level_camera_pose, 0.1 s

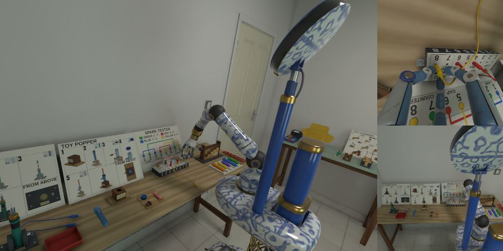R 51 637 1314, -32 93 -15, -86 -36 -36, 20, tips 0 -19 148, 15 9 147, -15 10 147. Base. Camera 711, 4 29 96, 99 -13 0
R513659579468593485414464464020t500500500i500500500m500500500 B500500500

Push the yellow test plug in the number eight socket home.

R513657579486599494409485461018t500501499i499499499m501499499
